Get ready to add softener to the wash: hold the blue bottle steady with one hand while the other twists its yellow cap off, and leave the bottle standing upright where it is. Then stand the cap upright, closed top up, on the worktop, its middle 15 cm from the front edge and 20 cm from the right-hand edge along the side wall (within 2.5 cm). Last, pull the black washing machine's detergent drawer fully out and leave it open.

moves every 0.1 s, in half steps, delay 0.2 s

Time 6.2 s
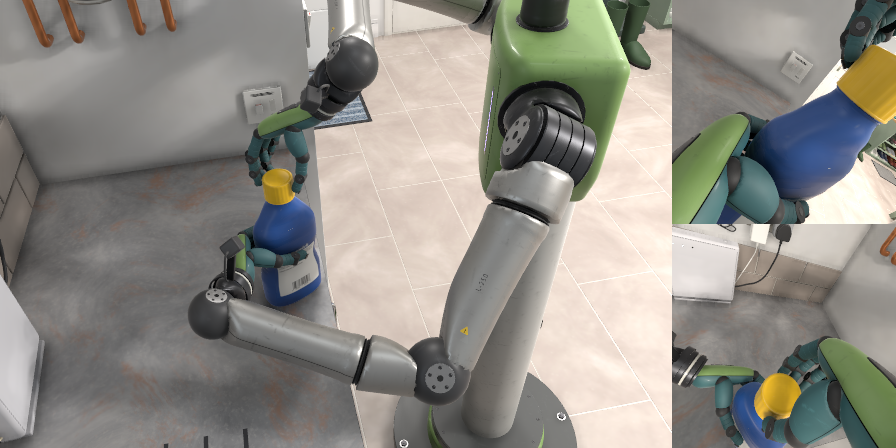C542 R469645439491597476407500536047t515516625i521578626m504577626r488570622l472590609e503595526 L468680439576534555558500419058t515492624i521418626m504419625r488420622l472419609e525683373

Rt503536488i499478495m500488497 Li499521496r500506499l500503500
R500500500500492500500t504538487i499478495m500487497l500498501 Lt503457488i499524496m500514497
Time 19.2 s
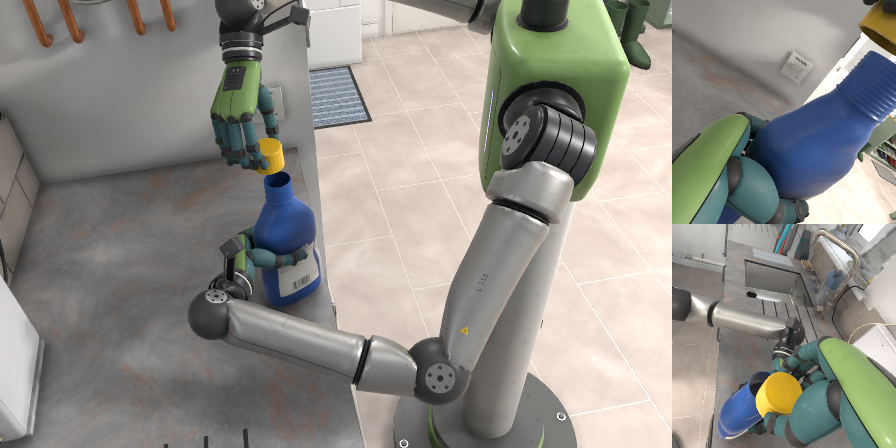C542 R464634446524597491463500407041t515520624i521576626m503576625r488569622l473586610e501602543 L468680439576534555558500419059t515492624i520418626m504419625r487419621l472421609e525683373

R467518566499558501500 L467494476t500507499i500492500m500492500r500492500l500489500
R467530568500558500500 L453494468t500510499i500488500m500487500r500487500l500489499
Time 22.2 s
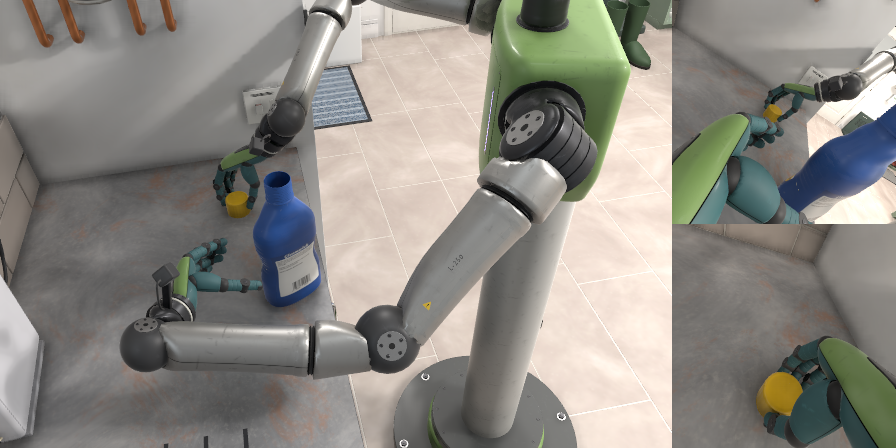C542 R437703496492597475405500532041t515520624i521576626m503576625r488569622l473586610e502618566 L448677424576534555559500419096t515512623i521394624m504394625r487393622l472396602e508672380

hold
hold
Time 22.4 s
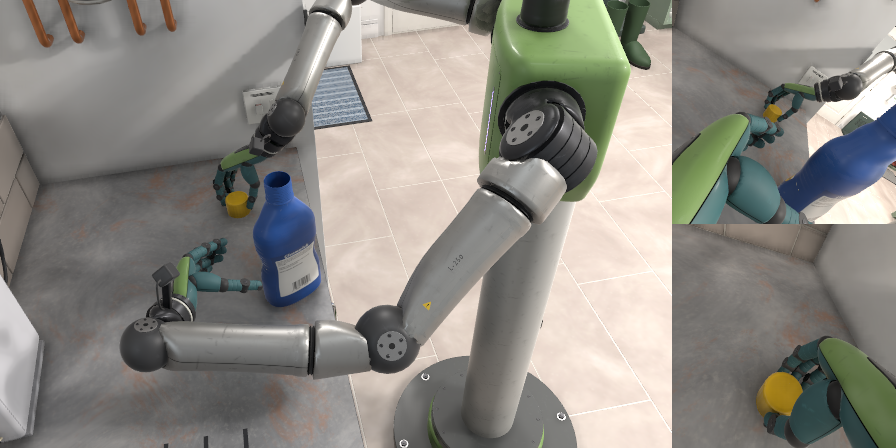C542 R437703496492597475405500532041t515520624i521576626m503576625r488569622l473586610e502618566 L448677424576534555559500419096t515512623i521394624m504394625r487393622l472396602e508672380

hold
hold
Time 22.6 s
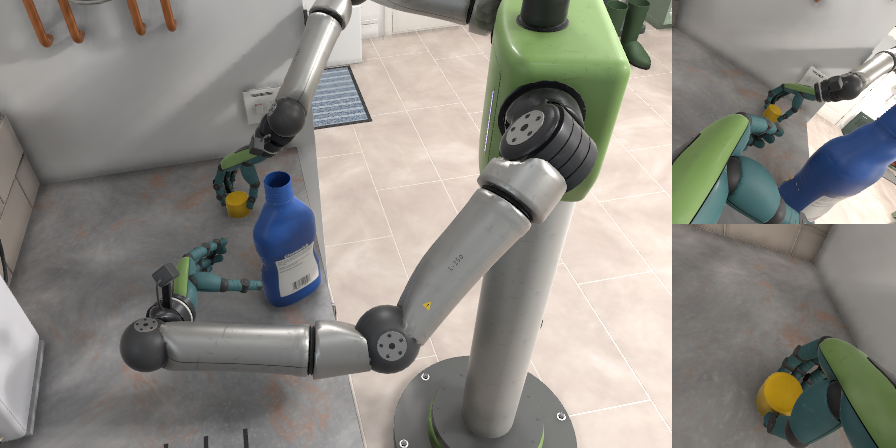C542 R437703496492597475405500532041t515520624i521576626m503576625r488569622l473586610e502618566 L448677424576534555559500419096t515512623i521394624m504394625r487393622l472396602e508672380

hold
hold
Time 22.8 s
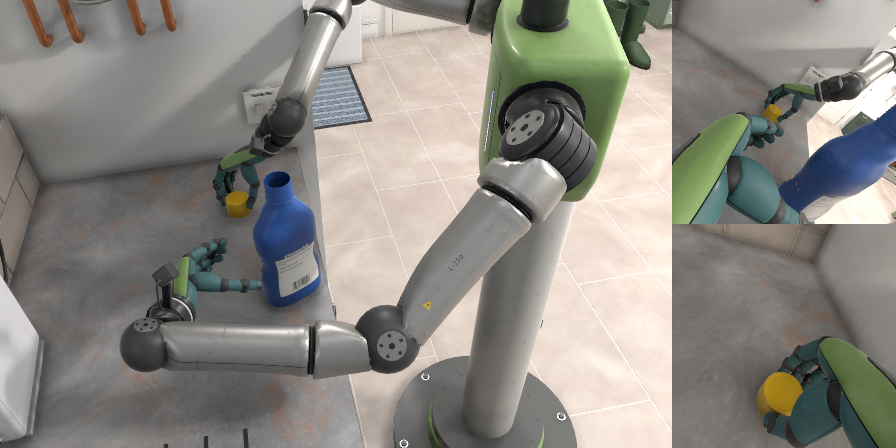C542 R437703496492597475405500532041t515520624i521576626m503576625r488569622l473586610e502618566 L448677424576534555559500419096t515512623i521394624m504394625r487393622l472396602e508672380

hold
hold
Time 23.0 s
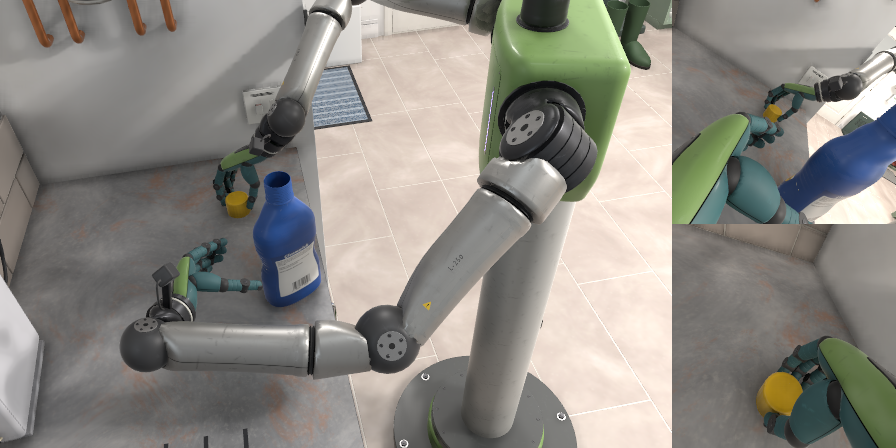C542 R437703496492597475405500532041t515520624i521576626m503576625r488569622l473586610e502618566 L448677424576534555559500419096t515512623i521394624m504394625r487393622l472396602e508672380

hold
hold
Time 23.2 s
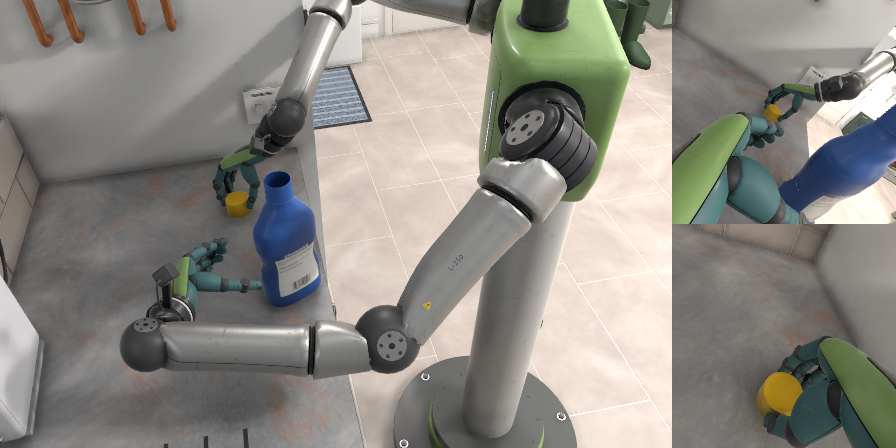C542 R437703496492597475405500532041t515520624i521576626m503576625r488569622l473586610e502618566 L448677424576534555559500419096t515512623i521394624m504394625r487393622l472396602e508672380

hold
hold
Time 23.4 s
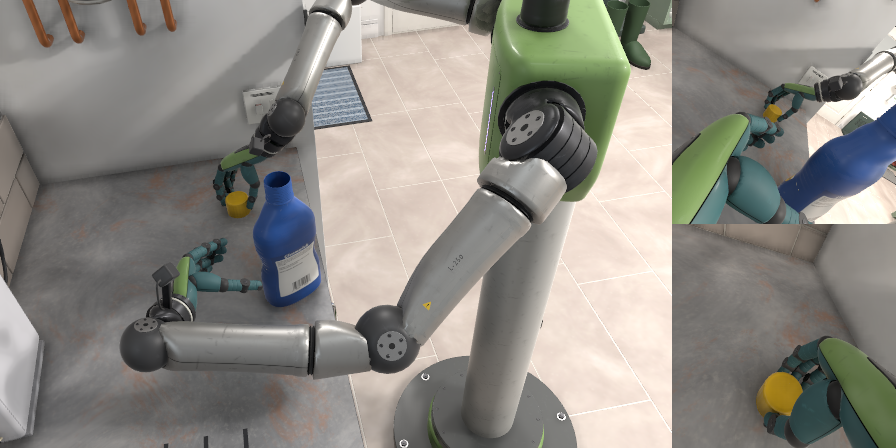C542 R437703496492597475405500532041t515520624i521576626m503576625r488569622l473586610e502618566 L448677424576534555559500419096t515512623i521394624m504394625r487393622l472396602e508672380

hold
hold
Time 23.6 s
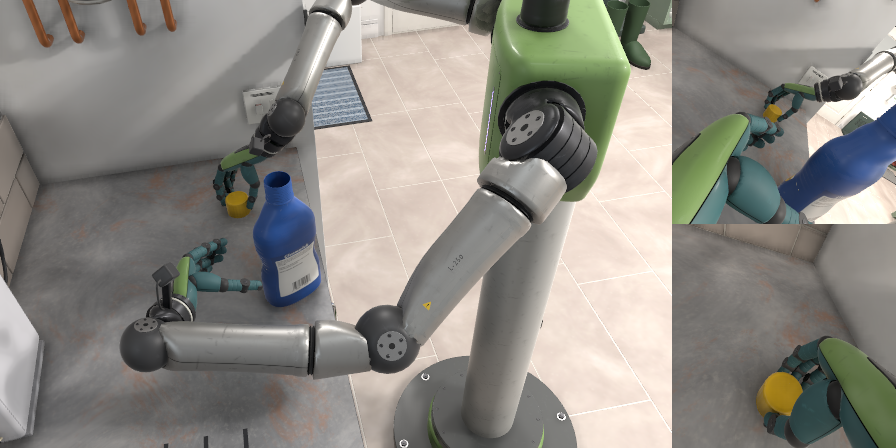C542 R437703496492597475405500532041t515520624i521576626m503576625r488569622l473586610e502618566 L448677424576534555559500419096t515512623i521394624m504394625r487393622l472396602e508672380

hold
hold
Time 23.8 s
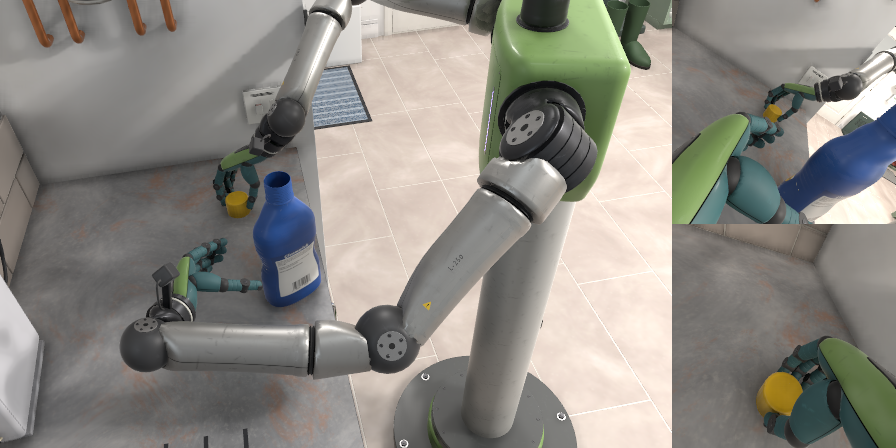C542 R437703496492597475405500532041t515520624i521576626m503576625r488569622l473586610e502618566 L448677424576534555559500419096t515512623i521394624m504394625r487393622l472396602e508672380

hold
hold
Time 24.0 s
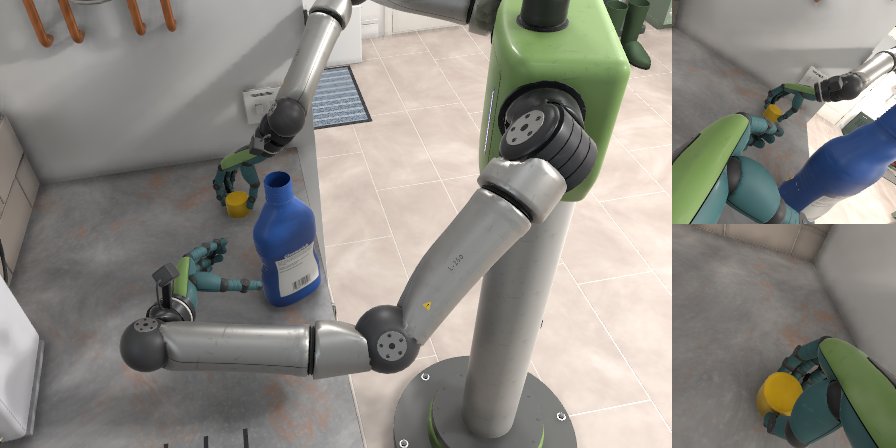C542 R437703496492597475405500532041t515520624i521576626m503576625r488569622l473586610e502618566 L448677424576534555559500419096t515512623i521394624m504394625r487393622l472396602e508672380

hold
R500502500t502533489i499479495m501487496l500499500 L513502493499494504500t500493502i500504502m500502500r500501500l500501501
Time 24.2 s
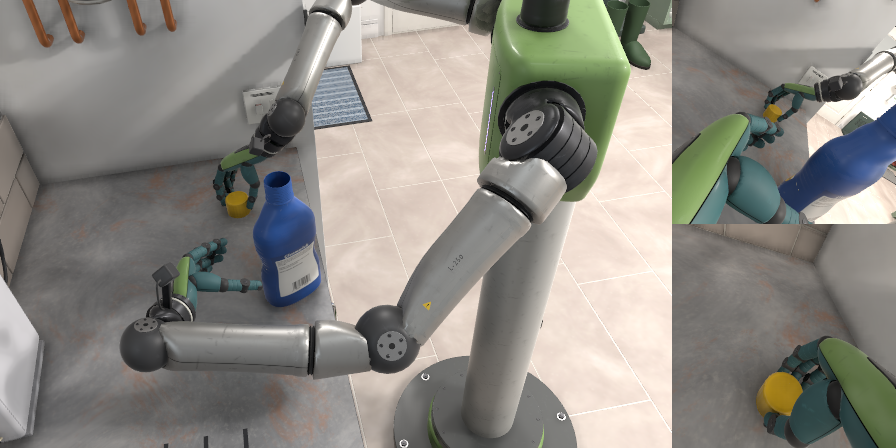C542 R437703496492597475405500532041t515520624i521576626m503576625r488569622l473586610e502618566 L448677424576534555559500419096t515512623i521394624m504394625r487393622l472396602e508672380

Rt500514497i499491499m501495499 L528506483497490511500t500487502i500512502m500507500r500507500l500505503
Rt500499500i500501500m500501500l500501500 L546510472497484520500t500485501i500516501m500512500r500511500l501508504
